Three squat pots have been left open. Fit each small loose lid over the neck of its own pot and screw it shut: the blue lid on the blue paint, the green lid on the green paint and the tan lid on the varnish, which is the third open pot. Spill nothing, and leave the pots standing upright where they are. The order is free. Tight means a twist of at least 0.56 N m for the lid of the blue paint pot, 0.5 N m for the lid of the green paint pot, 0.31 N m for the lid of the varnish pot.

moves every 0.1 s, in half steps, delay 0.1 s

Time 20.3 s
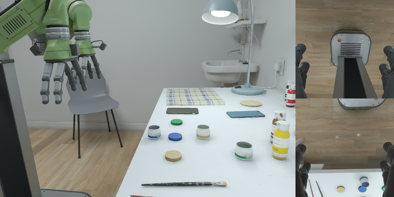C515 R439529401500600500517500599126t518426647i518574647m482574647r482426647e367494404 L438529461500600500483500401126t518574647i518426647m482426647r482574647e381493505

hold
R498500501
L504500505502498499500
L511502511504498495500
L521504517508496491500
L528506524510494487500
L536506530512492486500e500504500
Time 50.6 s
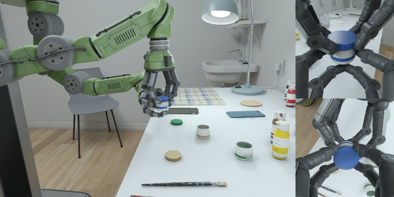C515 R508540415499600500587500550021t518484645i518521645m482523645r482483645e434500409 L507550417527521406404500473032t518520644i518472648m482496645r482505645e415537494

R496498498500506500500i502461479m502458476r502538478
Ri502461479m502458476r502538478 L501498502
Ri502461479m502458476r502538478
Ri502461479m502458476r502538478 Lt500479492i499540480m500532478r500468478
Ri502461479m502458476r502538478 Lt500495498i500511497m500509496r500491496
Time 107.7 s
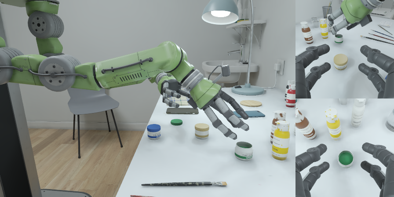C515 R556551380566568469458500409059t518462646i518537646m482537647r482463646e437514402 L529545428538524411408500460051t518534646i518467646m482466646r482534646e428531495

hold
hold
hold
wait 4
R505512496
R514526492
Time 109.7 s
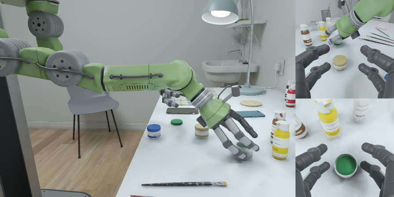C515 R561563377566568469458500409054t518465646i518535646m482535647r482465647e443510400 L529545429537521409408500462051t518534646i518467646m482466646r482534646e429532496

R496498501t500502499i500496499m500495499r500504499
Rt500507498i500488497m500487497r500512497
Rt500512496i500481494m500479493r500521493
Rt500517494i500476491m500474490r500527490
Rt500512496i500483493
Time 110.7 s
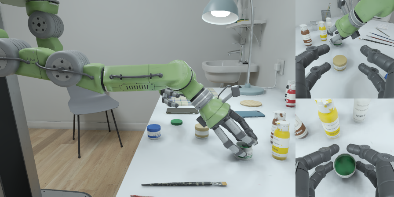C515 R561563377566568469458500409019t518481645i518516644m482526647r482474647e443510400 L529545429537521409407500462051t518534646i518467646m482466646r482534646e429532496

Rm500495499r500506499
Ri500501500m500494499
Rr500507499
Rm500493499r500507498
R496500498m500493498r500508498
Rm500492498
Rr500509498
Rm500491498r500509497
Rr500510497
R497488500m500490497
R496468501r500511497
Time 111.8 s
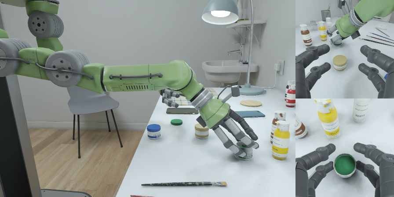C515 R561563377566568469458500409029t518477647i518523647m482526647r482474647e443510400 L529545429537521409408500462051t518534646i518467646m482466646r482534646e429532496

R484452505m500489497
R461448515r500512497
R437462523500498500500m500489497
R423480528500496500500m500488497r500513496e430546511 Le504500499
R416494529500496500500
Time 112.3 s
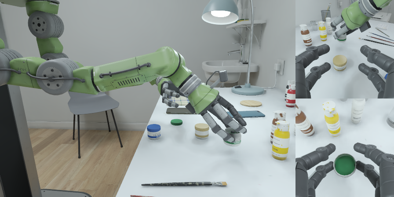C515 R552554381567568470459500409029t518477647i518523647m482525647r482474647e435516402 L529545429537521409407500462051t518534646i518467646m482466646r482534646e429532496

R415498530500496500500m500487496r500514496
R414500533
R416498532500496500500r500514496
R421508528m500486496r500515496
R429524526500498500500
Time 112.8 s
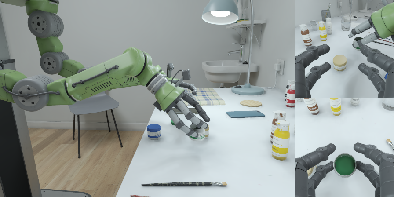C515 R530553389568568473463500407029t518477647i518523647m482525647r482475647e414528404 L529545429537521409407500462051t518534646i518467646m482466646r482534646e429532496

R449538519500498500500r500516495
R474540509m500485495
R492536503
R500524500m500484495r500517495
R499514498
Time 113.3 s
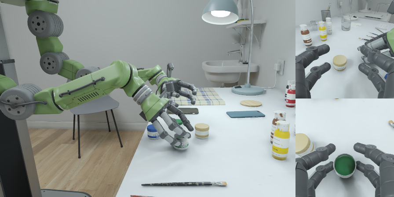C515 R522563392568568474464500407029t518477647i518523647m482525647r482475647e403534405 L529545429537521409407500462051t518534646i518467646m482466646r482534646e429532496

Rm500484495
Rm500483495r500518495
Rr500518494
Rr500519494
R498500501m500482495
Rt500497500i500503500m500485495r500516495
Rt500491500i500509500m500491496r500510496
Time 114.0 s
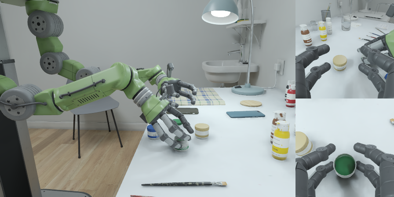C515 R522563392568568474464500407029t518477647i518523647m482525647r482475647e403535405 L529545429537521409408500462051t518534646i518467646m482466646r482534646e429532496

Rt500488500i500512500m500496497r500505496
Rm500498497r500503497
Ri500505500m500499498r500502498
Rm500500499r500500499
Rm500502500r500499500
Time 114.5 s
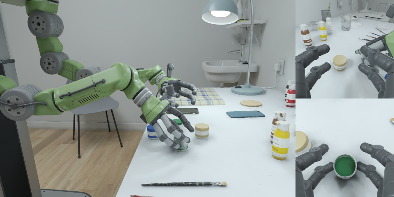C515 R522564392568568474464500407053t518465647i518534647m482527645r482474645e403535405 L529545429537521409408500462051t518534646i518467646m482466646r482534646e429532496

Rm500503500r500497500
Rm500504501r500496501
Rm500505502r500494502
Rm500505502r500494502
Rm500504501r500495501
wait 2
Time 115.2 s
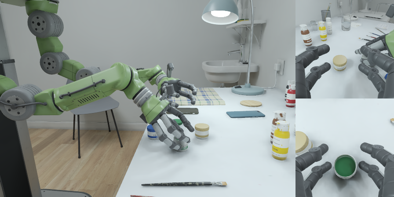C515 R522564392568568474464500407053t518465647i518534647m482534647r482467647e403535405 L529545429537521409408500462051t518534646i518467646m482466646r482534646e429532496

hold
hold
R500498500
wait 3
R490472503t500501500i500499500m500499500r500501500 L504496522500496500500
R482442509501500502500 L511492547500490500500
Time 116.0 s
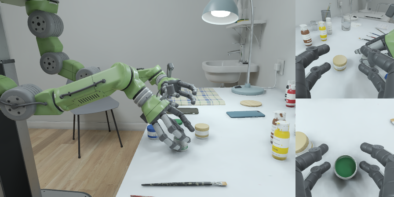C515 R522564392568568474464500407053t518465647i518534647m482535646r482465647e403535405 L529545429537521409408500462051t518534646i518467646m482466646r482534646e429532496

R478420524506504505500 L519486571500486500500
R479420541511508511500 L522484584500484500500
R491446560520514520500 L526484591502484499500
R503476573528520527500 L526486591500482500500
R511494577530524530500 L528486589500482500500
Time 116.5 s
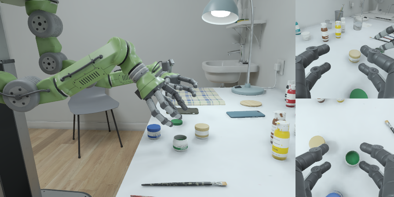C515 R518548400562575476459505409052t518466647i518534647m482534646r482466647e407528408 L534542447547521414413500451051t518534646i518467646m482466646r482534646e428532501

R511500577529524531500 L526486591500482500500
R510500578527524532500 L526482591500482500500
R510500578526526531500 L523484586500484500500
R511500577524528532500 L519486568502486499500
R511502577523528533500 L514490547502490499500
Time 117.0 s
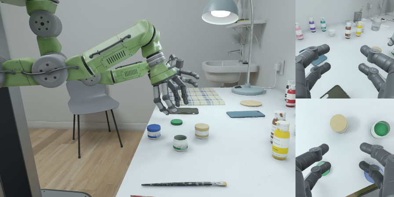C515 R521548421534593486437512423052t518466647i518534647m482534647r482466647e426512415 L542539471560521423421499438051t518534646i518467646m482466646r482534646e428531508

R511500577520526533500 L505494524
R512500571519526531500 L499496506500498500500
R509496558514522525500
R505494539511516517500e546446518 Le502500499
R500496520
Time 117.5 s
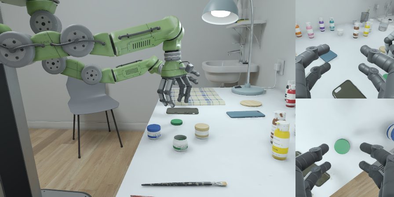C515 R523550441503600497418501442052t518466647i518534647m482534647r482466647e445491423 L545538478564521426424500435051t518534646i518467646m482466646r482534646e429530509

hold
R499496498502500499500
hold
hold
R496500498 L499500498
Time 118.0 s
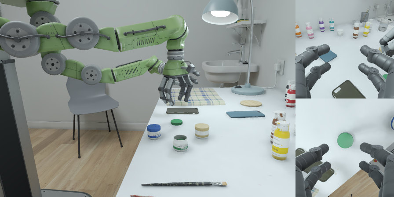C515 R523549444500600500416500445052t518466647i518534647m482534647r482466647e448487424 L544537477564521426424500435051t518534646i518467646m482466646r482534646e429530509

R496508498e500510500 L497510500e503510500
R496522498e502524499 L497524500e503526500
R496534498e502536499 L497534500e503538500
R496532498e502534499 L499532498e503536500
R496520498e502522499 L499520498e503522500
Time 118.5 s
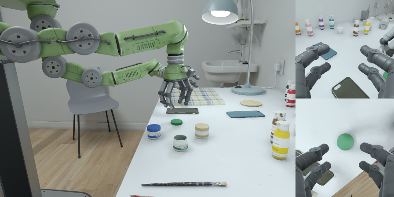C515 R523554444500600500416500445052t518466647i518534647m482534647r482466647e448492424 L544542478564521426424500435051t518534646i518467646m482466646r482534646e429535509

hold
hold
hold
hold
R496500498
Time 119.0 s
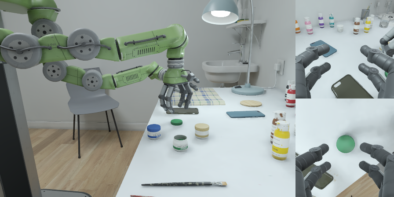C515 R523557444500600500416500445052t518466647i518534647m482534647r482466647e448495424 L544545478564521426424500435051t518534646i518467646m482466646r482534646e429538509

R496506498t500501500i500498500m500498500r500502500
R495518496t500507499i500491499m500491499r500509499
R495532496t500502500i500498500m500498500r500502500
R495542496t500505499i500492499m500493499r500507499
R495542496t500499500i500502500m500502500r500498500
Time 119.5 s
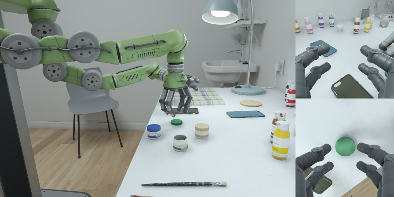C515 R523562444500600500416500445043t518470646i518529646m482529646r482471646e448497424 L545545478564521426424500435051t518534646i518467646m482466646r482534646e429538509

R496532498
R496522498t500503501i500499501m500498501r500502501
R496518498t500505500i500492499m500493499r500508499
R496514498t500501500i500498500m500499500r500501500
R496508498t500503499i500496499m500496499r500504499
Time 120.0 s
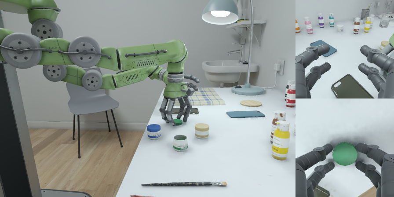C515 R523570443500600500416500445036t518473646i518525646m482526646r482475646e448501424 L545545478564521426424500435051t518534646i518467646m482466646r482534646e429538509

Rt500500501i500502501m500501501r500499501
Rt500501500i500498500m500498500r500502500
Rt500508498i500487497m500487497r500513497
Rt500517495i500476492m500476492r500524492
Rt500519493i500473489m500474489r500526489
R495504496m500479491r500524490
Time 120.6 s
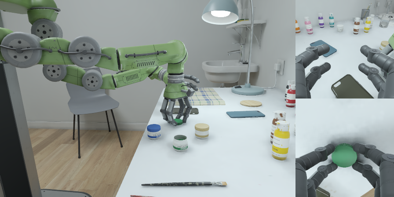C515 R523570444500600500416500445028t518477646i518521645m482519645r482479645e448501424 L544545478564521426424500435051t518534646i518467646m482466646r482534646e429538509

Rm500480492
Rr500522491
Ri500476490
R495498496
R495478496
R494452495 L498498494
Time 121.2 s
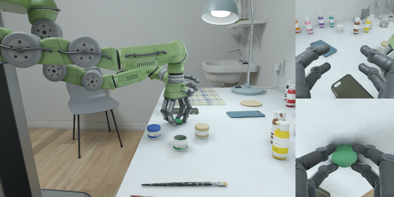C515 R524570444500600500416500445026t519478645i518520645m482518644r482480645e449501424 L544545478564521426424500435051t518534646i518467646m482466646r482534646e429538509

R491428484499492498500 L491496474500504500500
R484424467499482496500 L481496449500510500500
R477450437500468493500 L474498424500514500500
R469482413497456490500 L471498406500518500500
R465500398496448488500 L471498399500520500500
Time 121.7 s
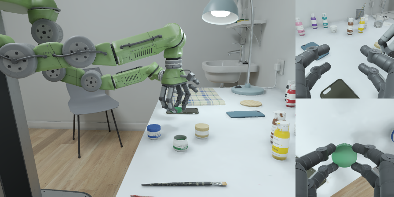C515 R522556437504600500424503435026t519478645i518520645m482518644r482480645e444502420 L542545468559521422421500439051t518534646i518467646m482466646r482534646e428538507

R465502398494446489500 L471498399500520500500
R466502400491448489500 L469498400499520498500
R466504400490448487500e448524455 L470498405499518498500e505502484
R468504399490446487500e448524455 L476498423500514500500e507498477
R470502405490450490500e454522460 L483498445500510500500e509494483
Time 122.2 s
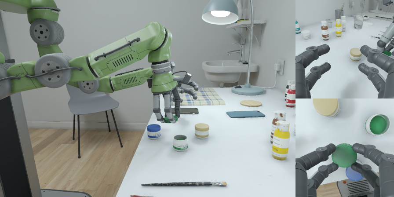C515 R514556411515599499462505408026t519478645i518520645m482518644r482480645e429513407 L534545442545521413411500454051t518534646i518467646m482466646r482534646e428539500

R475502421491460492500e466516468 L491500472500506500500e507498492
R481502446492472493500
R489500473495486496500 L498498501
hold
R498498501498500501500
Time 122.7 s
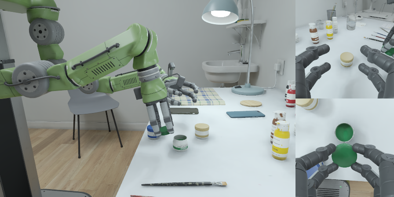C515 R508557394523597499492501400026t519478645i518520645m482518644r482480645e420517400 L532545434541521411409500458051t518534646i518467646m482466646r482534646e429538497

hold
R501500502
R514504499
R529508498
R533508497
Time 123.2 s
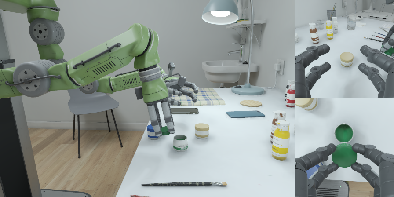C515 R510557394523597498493500400026t519478645i518520645m482518644r482480645e421516400 L532545435541521411409500458051t518534646i518467646m482466646r482534646e429538497

R529508498
R517510499
R506512501
R504508499
R507502500
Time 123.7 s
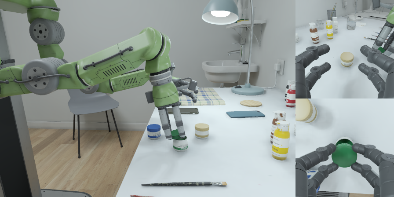C515 R516560393522597498493500400026t519478645i518520645m482518644r482480645e426515400 L532545435541521411409500458051t518534646i518467646m482466646r482534646e429538497

R512498499
R513498500501498502500
R510500500502498509500
R509502498502500516500
R507500500500500520500
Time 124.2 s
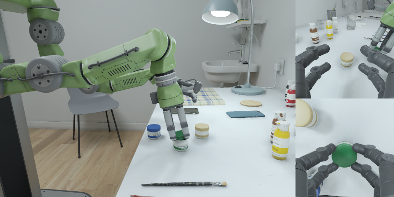C515 R519561393520598499493500400026t519478645i518520645m482518644r482480645e431513399 L532545435541521411409500458051t518534646i518467646m482466646r482534646e429538497

R506500501500500520500i501475490m501481493r501522491e549464498
R506502501500500520500 Le503498500
R502502499502500519500e545472496 Le503492500
R500500500
R497508500i501475489m501480492r501522491
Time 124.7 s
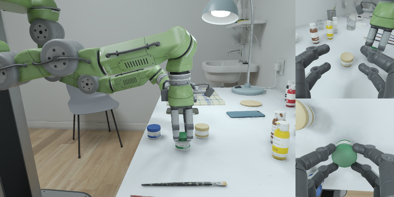C515 R521562393502600500493500400026t519478645i518520645m482518645r482480645e442503399 L532545435541521411409500458051t518534646i518467646m482466646r482534646e429538497

R497502500500500500500
hold
hold
R497508500t499520492i501470486m501476489r501527488
R497514500500504500500t499525489i501464481m501469484r501533483
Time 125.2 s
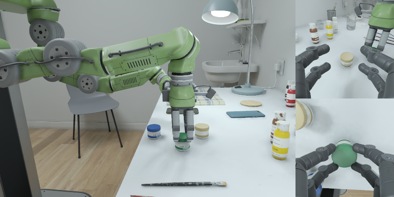C515 R521562393500600500493500400026t519478645i518520645m482518645r482481645e444503398 L532545435541521411409500458051t518534646i518467646m482466646r482534646e429538497

R496514501500526500500t499525488i501463480m501468483r501534482
R496514501500552500500i501463480m501468484r501534483
R496514501500578500500i501463481m501468484r501534483
R496514501501596502500t499524489i501464481m501468484r501534483
R496514501501604502500i501464480m501468483r501534483
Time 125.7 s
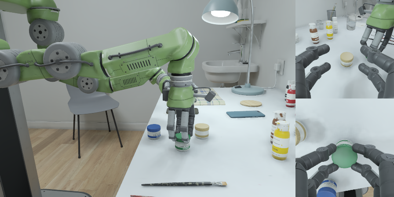C515 R521563393501600500453500412024t519480645i518520645m482518644r482481644e443505399 L532545435541521411409500458051t518534646i518467646m482466646r482534646e429538497

R494514502501606502500i501463480m501468483r501534483
R495514504500608500500i501464480m501468483r501534483
R497514502500608503500i501464481m501468484r501534483
R497514502500608503500i501464481m501468484r501534483
R497514502501608502500i501464481m501468484r501534483
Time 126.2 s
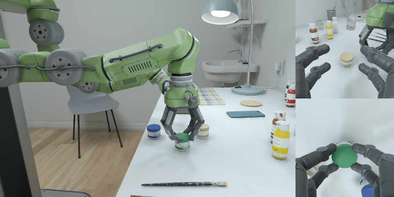C515 R521563393500600500401500487024t519480645i518520645m482518644r482481644e444509399 L532545435541521411409500458051t518534646i518467646m482466646r482534646e429538497

R497514502500606500500i501464481m501468484r501534483
R496514501500606500500i501464481m502468484r502534483
R496514501501606502500i502464481m502468484r502534483
R497514502501608502500i502464481m502468484r502534483
R497514502501608502500i502464481m502468484r502534483
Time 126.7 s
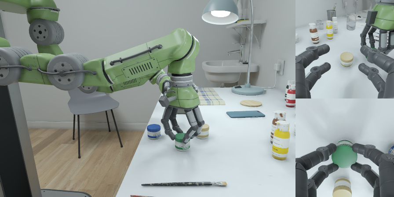C515 R521563394501600500432500573024t519480645i518520645m482518644r482481644e445513399 L532545435541521411409500458051t518534646i518467646m482466646r482534646e429538497

R497514502501608502500i502464481m502468484r502534483
R497514500501608502500i502464481m502468484r502534483
R497514500501606502500i502464481m502468484r502534483
R496514498501606502500i502464481m502468484r502534483
R496514498501606502500i502464481m502468484r502534483
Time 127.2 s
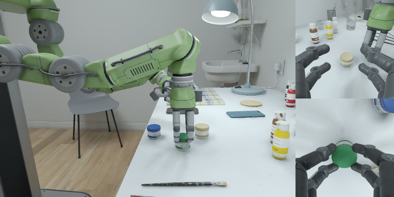C515 R522563394501600500520500598024t519480645i518520645m482518644r482481644e445514399 L532545435541521411409500458051t518534646i518467646m482466646r482534646e429538497

R496516498501608502500i502464480m502468484r502534483
R496514498501608502500i502464480m502468484r502534483
R493514498501608502500i502464481m502468484r502534483
R495516496501604502500i502464481m502468484r502534483
R495516496501584502500i502464481m502468484r502534483
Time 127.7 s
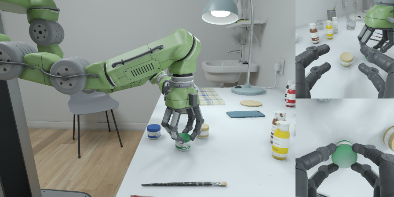C515 R522563393501600500592499540024t519480645i518520644m482518644r482481644e446515399 L532545435541521411409500458051t518534646i518467646m482466646r482534646e429538497

R493512498500560500500t499518493i502471487m502475489r502526489
R493506500500532500500t500506498i501489497m501491497r501510497
R491502502501512502500t500499500i500500501m500500501r500500501
R491500502t500499500i500501500m500501500r500499500
Rt500499500m500501500r500499500
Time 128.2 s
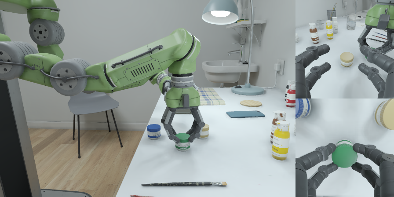C515 R521563393500600500600500504028t520478645i518522646m482520645r482480645e446516398 L532545435541521411409500458051t518534646i518467646m482466646r482534646e429538497

R496502501i500499499
Rt499501501i500495500m500496500r500504500
Rt499513497i500480494m500481494r500520494
Rt499524491i500466485m500467485r500533485
Rt499527487i500462480m500464480r500537480
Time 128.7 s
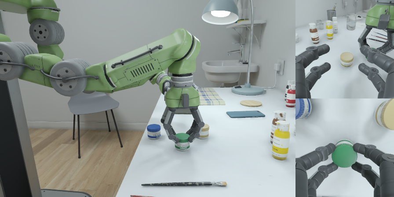C515 R521563393500600500600500504027t519478646i518521645m482519645r482480645e446517398 L532545435541521411409500458051t518534646i518467646m482466646r482534646e429538497

Rm500465481
Rt499525488i500464481
Rr500535481
hold
hold
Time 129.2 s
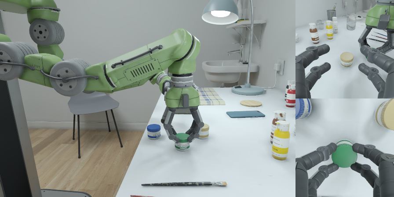C515 R521563393500600500600500504024t520480645i518520645m482517645r482481645e445517398 L532545435541521411409500458051t518534646i518467646m482466646r482534646e429538497

R496488501
R496472501500496500500
R497454500500474500500
R497446500500450500500 L495498496
R497440500500430500500 L487502480500504500500
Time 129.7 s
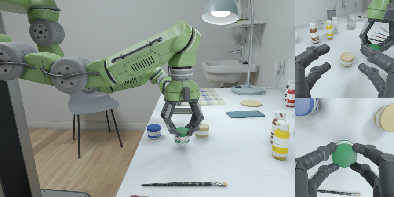C515 R521557393500600500599500517024t521480645i518520645m482517645r482481645e446515399 L532545435541521411409500458051t518534646i518467646m482466646r482534646e429538497

R497442500500418500500 L477506460500508500500
R497442500500414500500 L465510438500514500500
R499444498500418500500 L457514424500516500500
R498454501500432500500 L455514418500516500500
R497468500500452500500 L457516417500516500500
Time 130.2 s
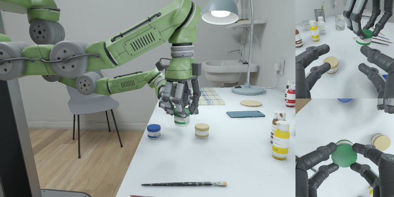C515 R522543393500600500564500577024t521480645i518520645m482517645r482481645e448504398 L524548420532521408405500467051t518534646i518467646m482466646r482534646e428539494

R496484501500476500500 L472510413500514500500
R497492500500492500500 L486506413500510500500
L498500428
Rt497524488i501464481m501467482r501535481 L504500449t500498500i500502500m500502500r500498500
L504498466t500496500i500507499m500507499r500493499
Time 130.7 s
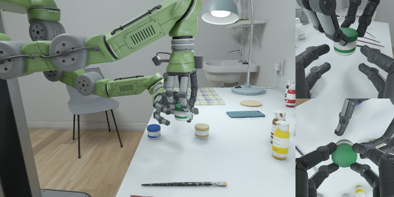C515 R522540393500600500550500586024t521480645i518520645m482517645r482481645e448500398 L519550400524521405403500476051t518534646i518467646m482466646r482534646e431537486

L503498478t500485497i500522495m500522495r500478495
L501498489t500497500i500503500m500503500r500497500
Lt500497501i500497501m500502501r500498501
Lt500503502m500500503r500501503
Lt500502501m500502501
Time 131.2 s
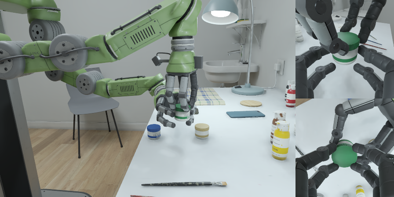C515 R522540393500600500550500586024t520480645i518520645m482517645r482481645e448500398 L520550395524521405403500476040t518527646i518471646m482475646r482525646e433536483

R496498501 Lm500504500r500496500
Lm500505500r500495500
Lr500495500
Lm500504500r500495500
Lm500505500r500495500
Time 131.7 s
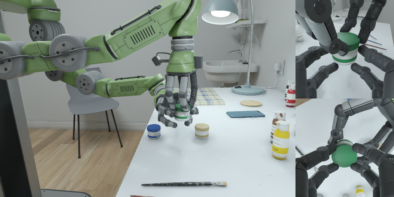C515 R522540393500600500551500586024t520480645i518520645m482517645r482481645e448500398 L520550395524521405403500476044t518529647i518470646m482482647r482519647e433536483

Lm500505500r500495500
Lm500505500r500495500
Lm500505500r500495500
Lm500505500r500495500
Lm500505500r500495500
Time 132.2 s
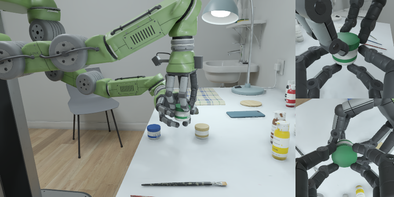C515 R522540393500600500551500586024t520480645i518520645m482517645r482481645e448500398 L520550395524521405403500476044t518529647i518470646m482488647r482512647e433536483

Lm500505500r500495500
Lm500505500r500495500
Lt500490497i500513497m500512494r500488494
Lt500475491i500534488m500530481r500470481
Lt500496500i500503501m500502500r500498500
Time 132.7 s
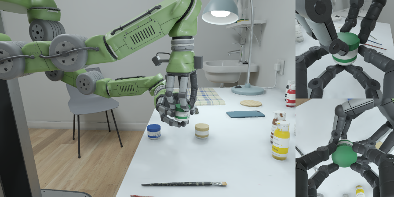C515 R522540393500600500551500586024t520480645i518520645m482517645r482481645e448500398 L520550395524521405403500476037t518526646i518473646m482494646r482506646e433536483

Lt500489497i500517495m500518491r500482491
Lt500474490i500536484m500535476r500465476
Lt500463480i500550469m500546458r500453458
hold
Lt500463480i500550469m500546459r500453458
Ri501464481m501466481r501535482 Lt500464481
